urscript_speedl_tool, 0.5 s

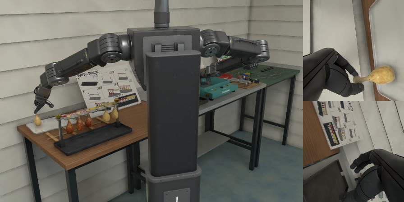R 253 473 1732, -10 82 56, -85 -37 38, 50, tips 12 8 105, 20 71 105, 5 70 105, -8 34 55, -18 33 50. L -683 578 1578, -63 78 3, -5 0 -100, 8, tips 13 -23 105, 13 -50 106, 5 -36 62, -8 -34 55, -18 -33 50. Base. Camera 1534, -1 32 95, 100 2 0

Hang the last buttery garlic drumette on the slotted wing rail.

speedl(in_tool([0.000, 0.000, 0.000, 0.00, 0.00, 0.00]), a=5) # right
rq_move(97) # right
set_thumb([0.000, 0.000, 0.000]) # right
set_index([0.000, 0.000, 0.000]) # right
set_middle([0.000, 0.000, 0.000]) # right
set_ring([0.000, 0.000, 0.000]) # right
set_little([0.000, 0.000, 0.000]) # right
speedl(in_tool([-0.017, 0.000, -0.020, 0.00, 0.00, 0.00]), a=5) # left
rq_move(255) # left
set_thumb([0.001, -0.020, -0.007]) # left
set_index([0.003, 0.020, -0.008]) # left
set_middle([0.000, 0.000, -0.009]) # left
set_ring([0.000, 0.000, -0.008]) # left
set_little([0.001, 0.000, -0.005]) # left
set_base([0.000, 0.000, 0.000])
